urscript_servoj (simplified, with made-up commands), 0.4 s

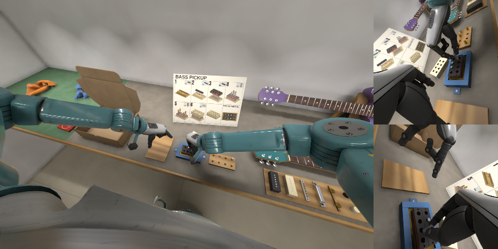R joints 81 8 -116 94 35 -44 70, 412 78 899, 0 0 -100, 70 72 0, 0, tips 15 37 124, 17 56 125, 7 44 63. L joints 86 67 -119 119 48 -27 30, 393 233 934, 0 0 -100, -71 70 0, 68, tips 15 10 124, 15 -103 125, 6 -43 74. Torso joints 402. Base. Head 16 50. Camera 113 21 1454, 61 18 -77, 27 -96 0
right: servoj([1.4072, 0.1333, -2.0191, 1.6338, 0.6102, -0.7724, 1.2303])
right: rq_move(255)
right: set_thumb([0.015, 0.037, 0.124])
right: set_index([0.017, 0.056, 0.125])
right: set_middle([0.007, 0.044, 0.063])
left: servoj([1.5067, 1.1664, -2.0690, 2.0842, 0.8381, -0.4670, 0.5173])
left: rq_move(74)
left: set_thumb([0.015, 0.010, 0.124])
left: set_index([0.015, -0.103, 0.125])
left: set_middle([0.006, -0.043, 0.074])
set_torso([0.402])
set_base([0.000, 0.000, 0.0000])
set_head([0.2781, 0.8770])

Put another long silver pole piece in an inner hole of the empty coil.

right: servoj([1.3716, 0.0571, -2.0094, 1.5419, 0.6145, -0.7690, 1.2201])
right: set_thumb([0.017, 0.050, 0.120])
right: set_index([0.019, 0.043, 0.120])
right: set_middle([0.007, 0.045, 0.063])
left: servoj([1.5062, 1.1669, -2.0693, 2.0838, 0.8381, -0.4652, 0.5167])
left: set_thumb([0.015, 0.009, 0.123])
left: set_middle([0.006, -0.043, 0.075])
set_head([0.2757, 0.8772])
